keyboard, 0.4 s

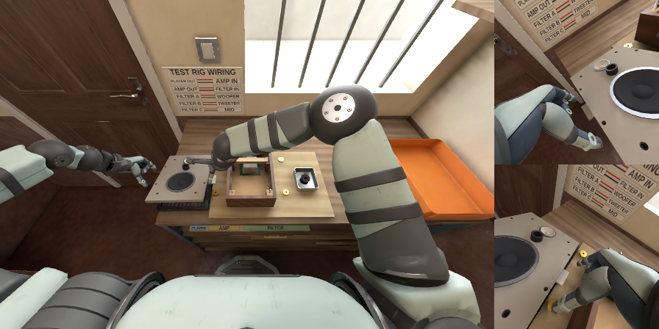R -130 528 329, -34 91 -22, 3 24 97, 52, tips 12 -5 105, 12 84 105, 5 36 62, -8 34 55. L -365 535 320, 34 91 -23, 4 -25 -97, 53, tips 13 5 104, 12 -84 105, 5 -37 62, -8 -34 55. Base. Head 0 55. Camera 637, 0 82 57, 100 0 0

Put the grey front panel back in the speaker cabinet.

R> a2 f12 s1 x1 L> f8 x1
